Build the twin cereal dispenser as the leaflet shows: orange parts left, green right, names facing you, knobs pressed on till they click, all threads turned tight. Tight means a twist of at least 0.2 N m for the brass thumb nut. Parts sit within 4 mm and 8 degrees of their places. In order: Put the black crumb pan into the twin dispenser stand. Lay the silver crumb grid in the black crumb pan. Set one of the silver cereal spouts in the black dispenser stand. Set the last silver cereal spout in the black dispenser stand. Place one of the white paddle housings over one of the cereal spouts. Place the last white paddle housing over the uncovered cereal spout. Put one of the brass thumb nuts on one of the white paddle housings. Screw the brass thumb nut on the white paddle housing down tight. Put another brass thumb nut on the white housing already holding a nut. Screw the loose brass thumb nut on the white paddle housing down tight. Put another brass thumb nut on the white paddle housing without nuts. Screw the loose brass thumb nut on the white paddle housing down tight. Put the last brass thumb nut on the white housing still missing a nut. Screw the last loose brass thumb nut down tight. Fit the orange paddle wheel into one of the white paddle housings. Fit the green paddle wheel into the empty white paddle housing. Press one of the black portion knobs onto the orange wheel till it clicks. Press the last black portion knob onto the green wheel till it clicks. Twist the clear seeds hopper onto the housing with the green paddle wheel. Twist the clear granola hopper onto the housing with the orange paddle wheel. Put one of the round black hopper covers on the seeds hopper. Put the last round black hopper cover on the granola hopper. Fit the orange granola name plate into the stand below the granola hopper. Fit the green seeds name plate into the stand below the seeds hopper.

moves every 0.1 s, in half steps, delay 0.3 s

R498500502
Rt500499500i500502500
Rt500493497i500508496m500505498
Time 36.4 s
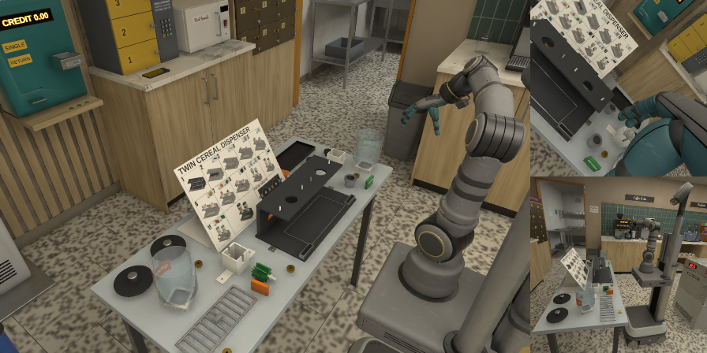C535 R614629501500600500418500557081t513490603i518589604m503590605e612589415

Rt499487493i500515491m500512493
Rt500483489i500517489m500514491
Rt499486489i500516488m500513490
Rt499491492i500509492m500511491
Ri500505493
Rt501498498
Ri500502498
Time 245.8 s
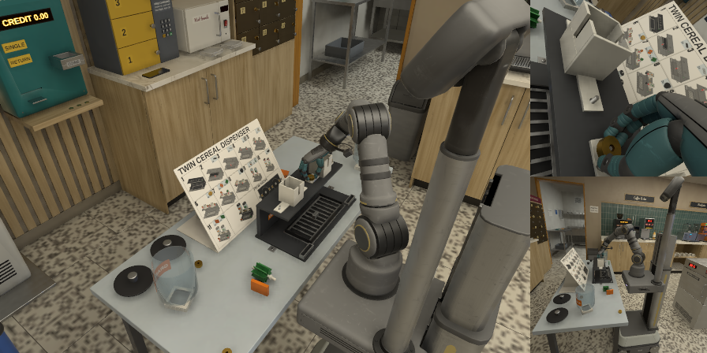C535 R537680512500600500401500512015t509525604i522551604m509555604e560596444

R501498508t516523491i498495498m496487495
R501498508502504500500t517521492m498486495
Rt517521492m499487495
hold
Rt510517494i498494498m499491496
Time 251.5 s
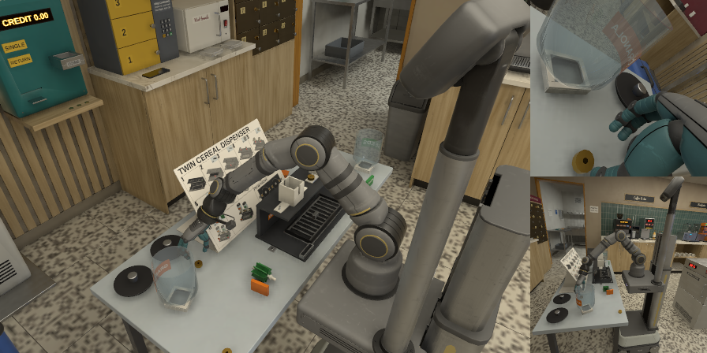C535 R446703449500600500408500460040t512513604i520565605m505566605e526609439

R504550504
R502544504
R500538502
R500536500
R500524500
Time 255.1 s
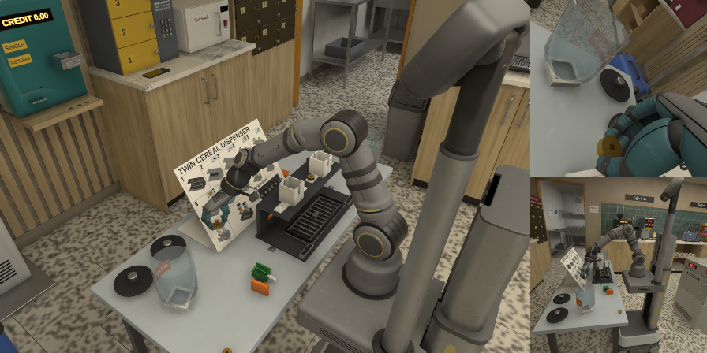C535 R466681461499600500405499469017t512524604i520554605m505553605e547594433

R585418555498510498500
R594432560498512498500
R602456565500512498500
R606478569500512500500
R611498573500510500500
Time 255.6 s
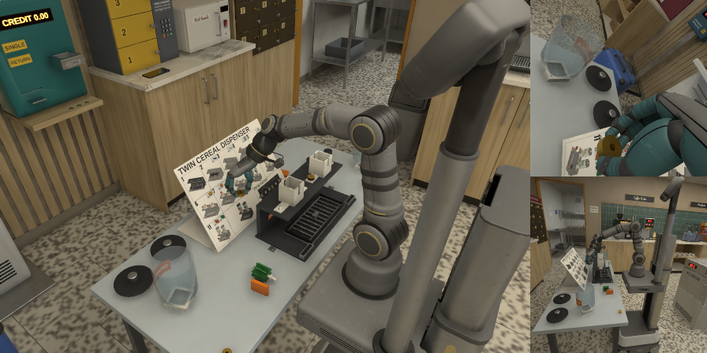C535 R484661473499600499403499477017t512524604i520554605m505553605e559590426

R611510573498512500500
R611516573498512498500
R608520571498512498500
R600526566500510498500
R587536557500508500500
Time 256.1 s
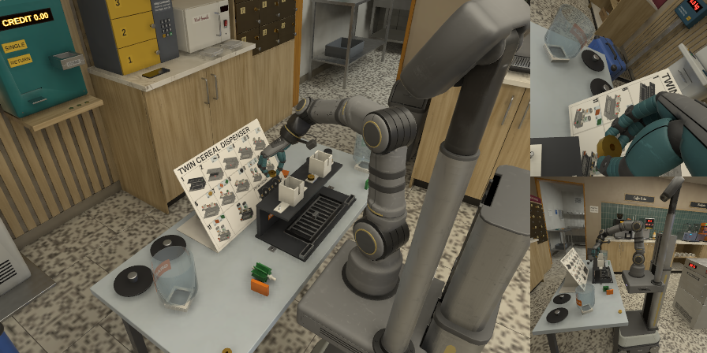C535 R509658488498600499401498487017t512524604i520554605m505553605e563590427

R557550537
R530560520
R508566505
R500560502
R500542500t501512497i499491498
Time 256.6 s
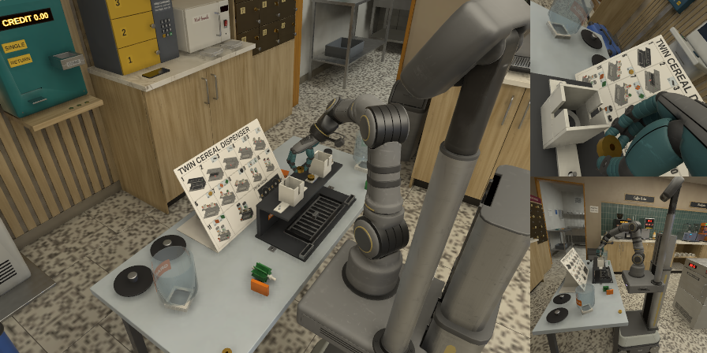C535 R528666501498600498400498493017t512524604i520554605m505553605e562592435

hold
hold
hold
hold
hold
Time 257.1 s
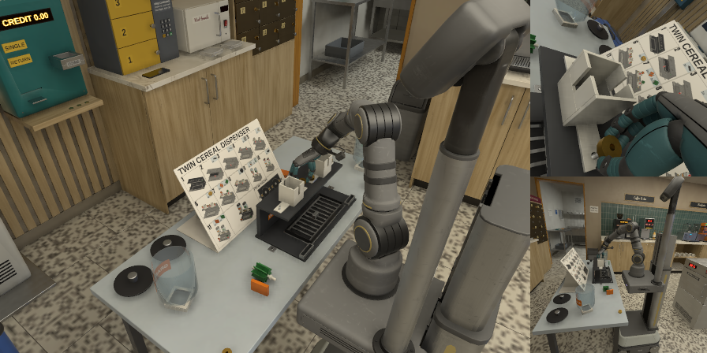C535 R529676501498600498400498493017t512524604i520554606m505553605e561593438

R498500502
R496498502
hold
hold
R500500500
hold
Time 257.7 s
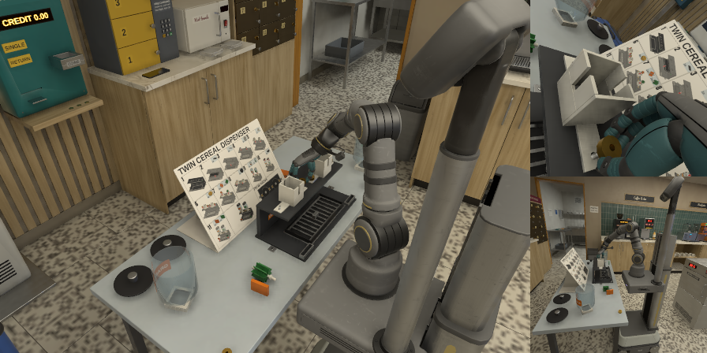C535 R528676501499600498400498493017t512524604i520554606m505553605e561593438

hold
R500502502498500498500
R502504502496500496500
R502508502
R500508500
R498508500
R498508500
R500510502t503512497i498491497
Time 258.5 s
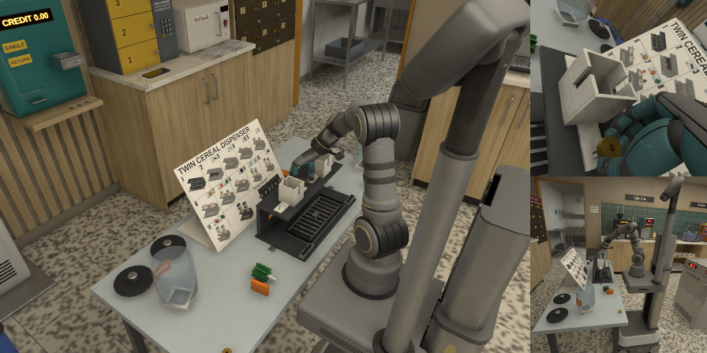C535 R529677501500600496400500493017t512524604i520554606m505553605e560593439

R500512502
R500510500
hold
hold
hold
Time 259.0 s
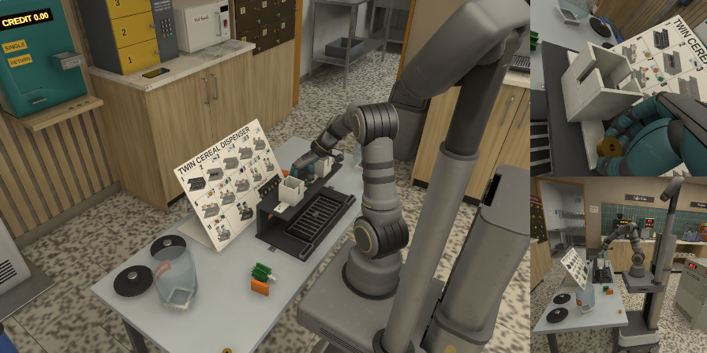C535 R529679501500600496400500493017t512524604i520554606m505553604e560594440

hold
R500500500500540498500
R500500500500578496500
R500500500500606496500
R500500500500604496500t502510498i499493498m500498500
R498500500500572498500t501503499i500498499m500499500
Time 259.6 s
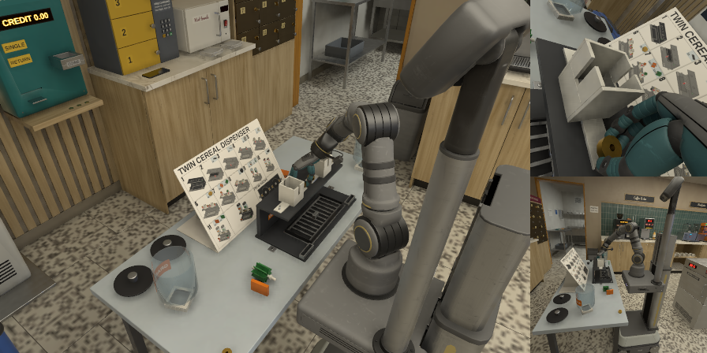C535 R529679501500600496401501514017t512524604i520553606m505552604e561592436

R498500502502536500500t501500500i500501500m500501500
Rt501499500i500502500
R496500502502502500500t501499500i500502500m500502500
R490500505504500500500t501498500i500503500m500503500
R489500507506500499500t501495500i500507500m500506500
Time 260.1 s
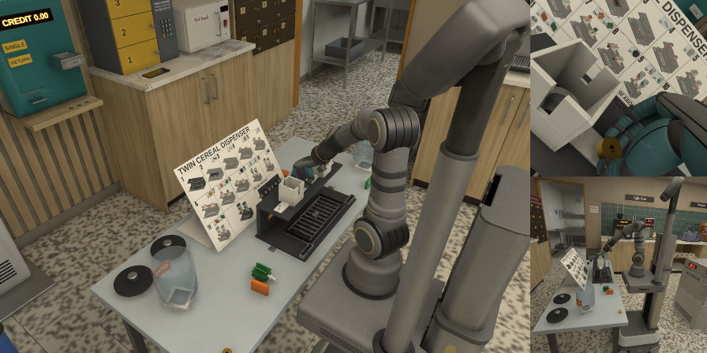C535 R529679501500600497419502559020t511522604i520554605m505554605e565590425

R490502505t502489499i500511500m500511500
Rt503487499i500512500m500513500
Rt503488499
Rt500497500
Rt499502501
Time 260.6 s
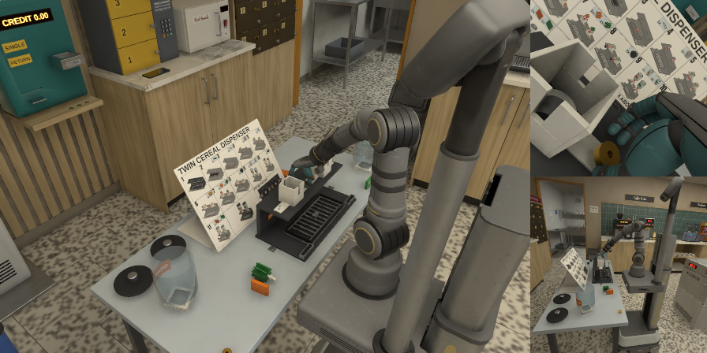C535 R527679502500600499419500559042t513511604i520566606m505565605e565590426

R496498502
R484498501
R470500501
R464500501
R468500505
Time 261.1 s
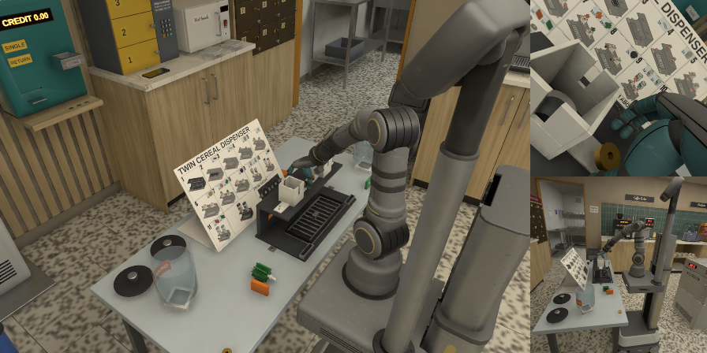C535 R526679502500600500419500559049t512508605i520570605m505569605e565590426

R473500514t500504500
R478500522t500506500
R486500529t499508500
R499500534t497508499
R515500531t495507499
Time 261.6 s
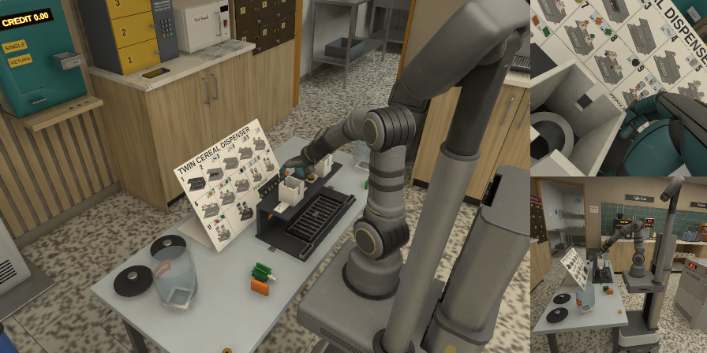C535 R520680503500600499419500559053t516504605i520570605m505569605e562590428

R526500524t493503499
R531500511
R532500499t494495500
R527500488t496493501
R520500478t498491501
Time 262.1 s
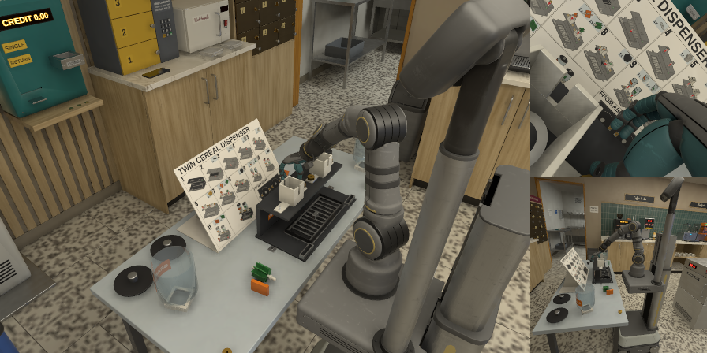C535 R522679509500600499419500559040t513517603i520570605m505569605e561591431

R510500473t501490501
R502500472t503490501
R490500475t505492500
R480500480500500500500t507496500
R473500492t506500500
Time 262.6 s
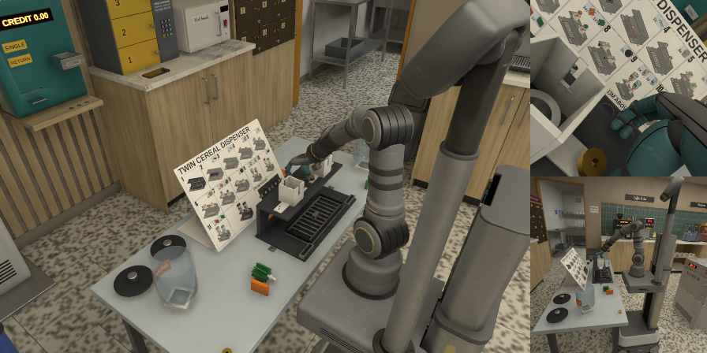C535 R526679505500600500419500559049t506508604i520570605m505569605e563590428

R472500500t505502500
R475500512t503504500
R480500520t501506500
R488500529t499506500
R499500532t497506501
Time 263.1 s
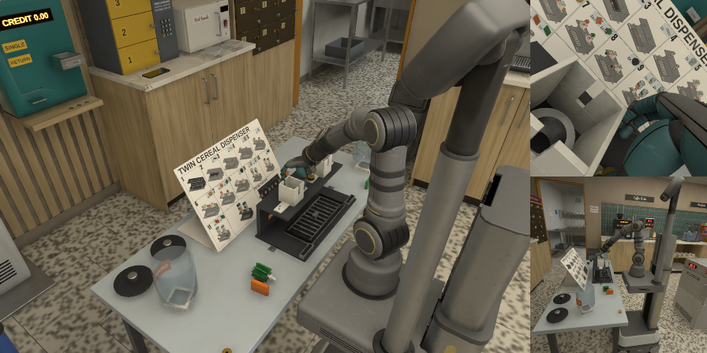C535 R520679503500600500419500559054t515503604i520570605m505569605e563590427

R513500531t495506501
R524500524t492505500
R531500511t491501500
R534500497t492497500
R529502485t494493500
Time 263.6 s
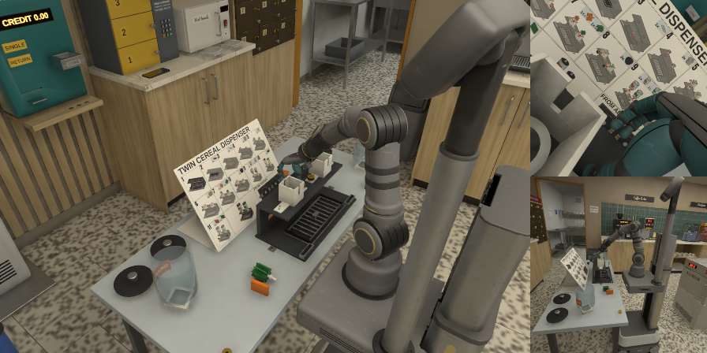C535 R520679508500600500419500559043t518514605i520570605m505569605e561591431

R522502478t497491500
R510502473t500490500
R500500472t503490500
R488500475t505493500
R480500480t507496500
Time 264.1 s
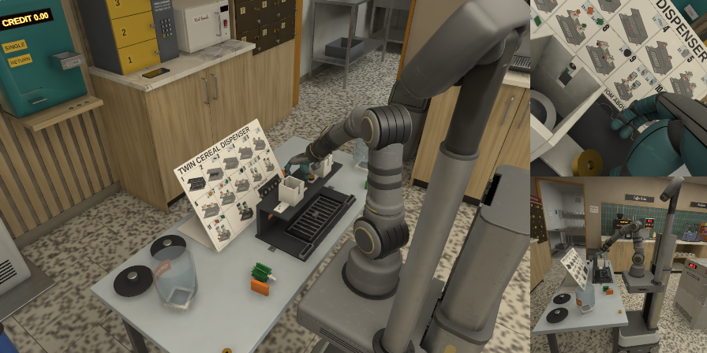C535 R526679506500600500419500559045t506512604i520570605m505569605e563590429

R475500490t507500500
R472500500
R475500512t503504501
R478500522t501505501
R488500529t499505501
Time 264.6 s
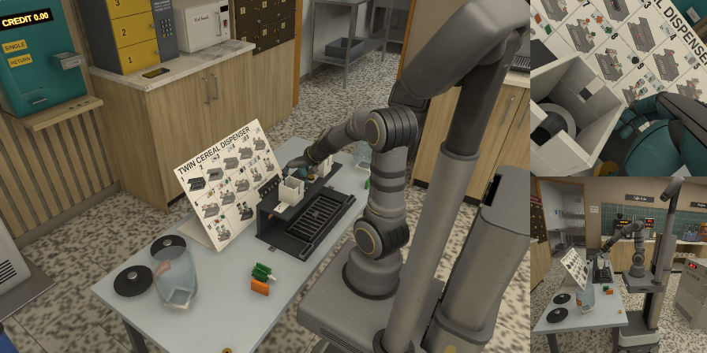C535 R522679502500600500419500559054t514503604i520570605m505569605e564590427

R499500532t497506500
R513500529
R524500524t492504499
R531500509t491501499
R534500499t491497500
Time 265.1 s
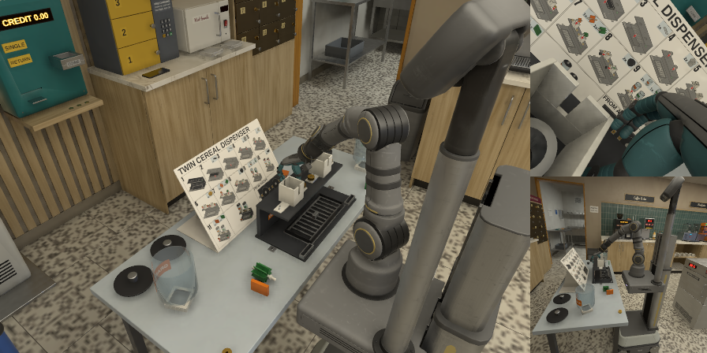C535 R519679507500600500419500559046t519511605i520570605m505569605e561591431

R529502485t493493500
R522502478t496491501
R512502473t500490501
R504500472t503491501
R504500476t505493500
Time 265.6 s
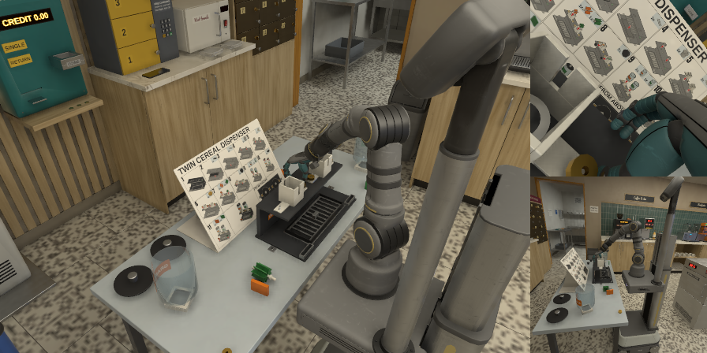C535 R525679507500600500419500559043t507514604i520570605m505569605e563590430

R508500481t506497500
R509500491t504500500
Rt502503500
Rt501504500
hold
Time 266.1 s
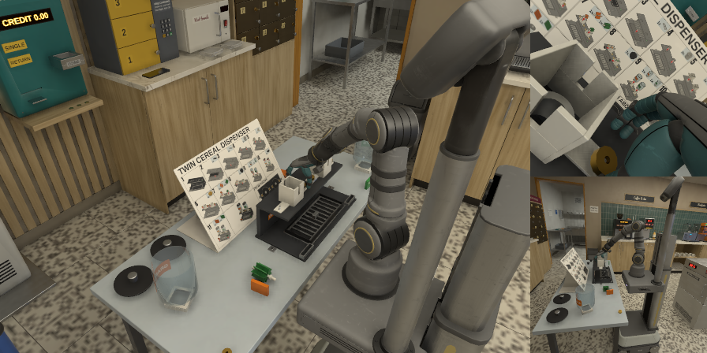C535 R527679502500600500419500559052t512505604i520570605m505569605e565590426

hold
R484500501
R470500501
R464500503
R466500505
R471500513t501505500
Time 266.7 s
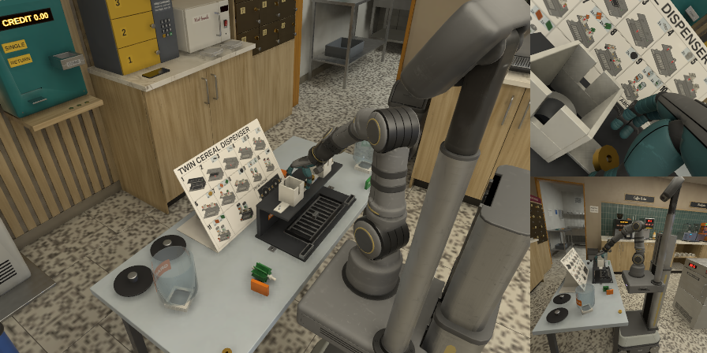C535 R525679502500600500419500559049t513508604i520570605m505569605e564590426

R476500522
R486500529t498508500
R499498534t497508500
R515498531t494507500
R526500524
